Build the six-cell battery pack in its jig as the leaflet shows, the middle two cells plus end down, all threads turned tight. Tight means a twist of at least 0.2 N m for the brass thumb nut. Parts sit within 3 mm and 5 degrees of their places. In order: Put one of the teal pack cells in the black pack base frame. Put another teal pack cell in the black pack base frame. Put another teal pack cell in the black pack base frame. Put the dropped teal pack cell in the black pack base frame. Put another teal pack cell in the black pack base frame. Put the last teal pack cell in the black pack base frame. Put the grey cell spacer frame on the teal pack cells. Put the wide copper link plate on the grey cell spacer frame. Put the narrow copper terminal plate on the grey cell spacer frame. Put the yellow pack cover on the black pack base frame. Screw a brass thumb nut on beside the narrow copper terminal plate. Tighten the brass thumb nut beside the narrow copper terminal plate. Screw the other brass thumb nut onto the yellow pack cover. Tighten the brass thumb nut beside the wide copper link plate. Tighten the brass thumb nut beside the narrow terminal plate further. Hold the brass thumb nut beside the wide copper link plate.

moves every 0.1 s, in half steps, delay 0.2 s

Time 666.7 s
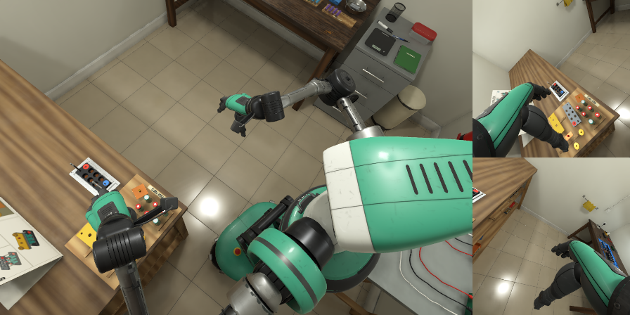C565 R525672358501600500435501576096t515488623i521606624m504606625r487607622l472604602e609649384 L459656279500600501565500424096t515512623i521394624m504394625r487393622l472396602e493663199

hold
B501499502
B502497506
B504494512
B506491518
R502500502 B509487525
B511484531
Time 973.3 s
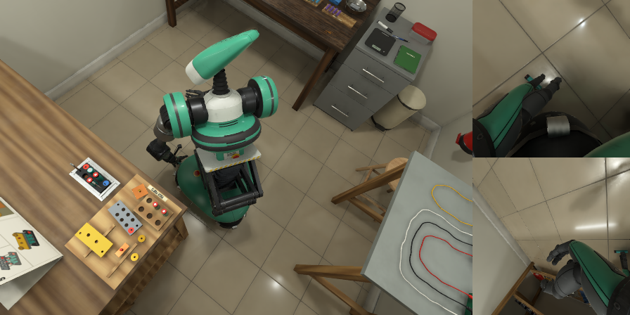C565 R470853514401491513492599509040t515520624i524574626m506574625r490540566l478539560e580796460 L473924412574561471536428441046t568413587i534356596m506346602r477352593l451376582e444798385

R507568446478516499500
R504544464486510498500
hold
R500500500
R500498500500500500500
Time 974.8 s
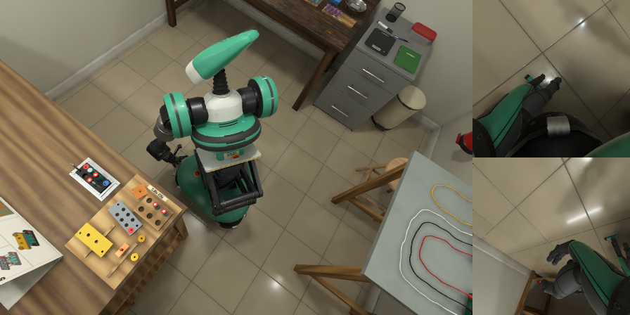C565 R472873498405499532494599487040t515520624i524574626m506574625r490540566l478539560e578797458 L473924412574561471536428441046t568413587i534356596m506346602r477352593l451376582e444798385

R509556429479516495500e481504493
R509550431481516495500e480506483
R510554425479514495500e481512469
R506548422481514495500e478510470
R509546420481514495500e479510468
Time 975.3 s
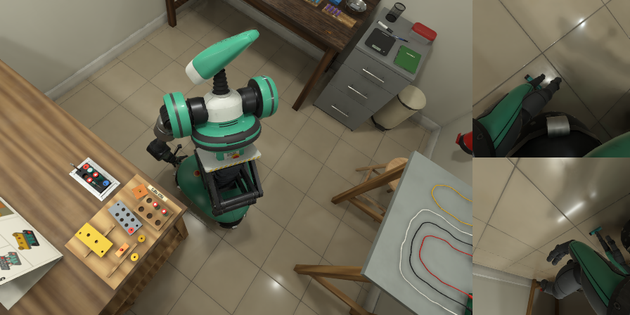C565 R474887482411508544495596472040t515520624i524574626m506574625r490540566l478539560e574798455 L473924412574561471536428441046t568413587i534356596m506346602r477352593l451376582e444798386

R507538428483512495500
R507528446486508496500
R503514470492504497500
R502506488
hold
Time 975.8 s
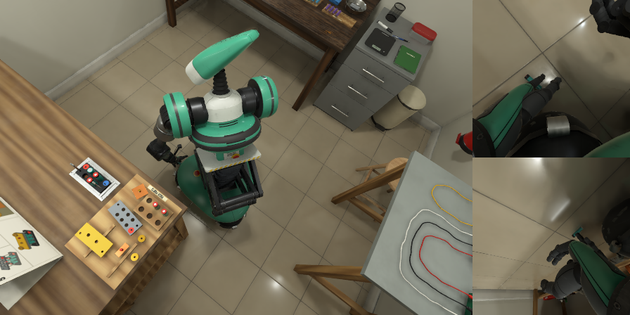C565 R477898463417520551495590457040t515520624i524574626m506574625r490540566l478539560e570801446 L473924412574561471536428441046t568413587i534356596m506346602r477352593l451376582e444798385

R500500500
hold
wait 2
L500502502500500502500
L501504504
L501504504497500504500
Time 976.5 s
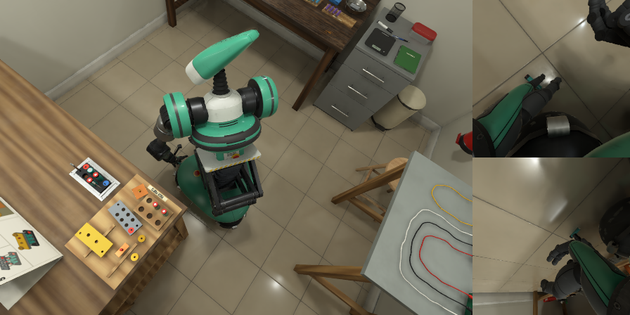C565 R477899463417521551495590456040t515520624i524574626m506574625r490540566l478539560e569801446 L473924412574561471536428441046t568413587i534356596m506346602r477352593l451376582e444798385

L499504504497500504500
L499504506499502504500
L502504502499502504500
L502504502
hold
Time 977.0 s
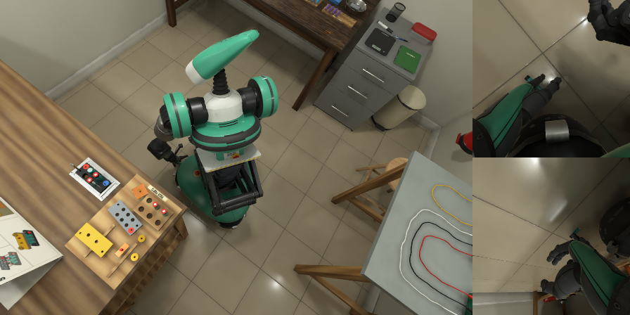C565 R477899463417521551495590456040t515520624i524574626m506574625r490540566l478539560e569801446 L473926414571563469538428442046t568413587i534356596m506346602r477352593l451376582e444798388

hold
hold
L501498506498490500500
L504498513498482498500
L506498513498478498500
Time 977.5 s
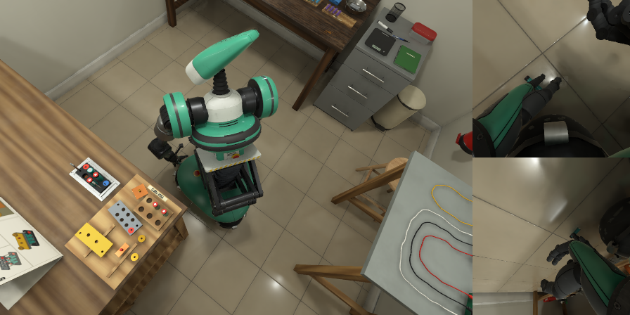C565 R477899463417521551495590456040t515520624i524574626m506574625r490540566l478539560e569801446 L473926414571563469539428442046t568413587i534356596m506346602r477352593l451376582e445799388

L506498513496478497500
L503504509
L501508504
L500510500
L502510500
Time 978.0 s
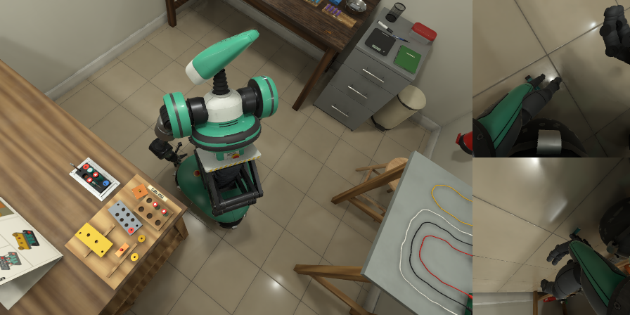C565 R477899463417521551495590456040t515520624i524574626m506574625r490540566l478539560e569801446 L474926417576561479546426450046t568413587i534356596m506346602r477352593l451376582e446799388

L502510500502498500500
L502508500
L500506498500500500500
L500506500
L500506500
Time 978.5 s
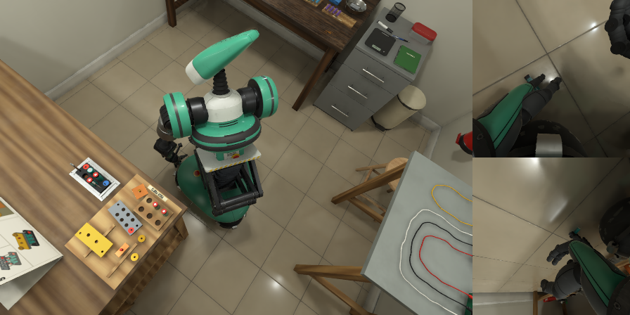C565 R477899463417521551495590456040t515520624i524574626m506574625r490540566l478539560e569801446 L474929417576562480546427450046t568413587i534356596m506346602r477352593l451376582e451801392

Lm500496495
Lm499496494
L500500500m499496493r500501500
Lm499497494
hold
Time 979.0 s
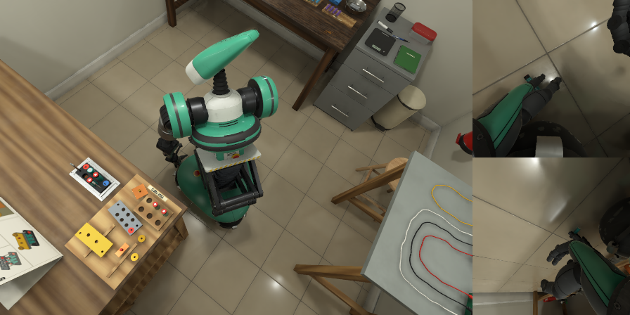C565 R477899463417521551495590456040t515520624i524574626m506574625r490540566l478539560e569801446 L474930417576562480546426450047t568413587i534356596m506344599r477352593l451376582e454801395

Li500497496m499499498r501500501
Lt500498499
Lt497493495i497497497m499501502
Lt496491492i495499499m499499499r503500501l502500500
Lt492488490i494502503m498503503r503501502l506500502
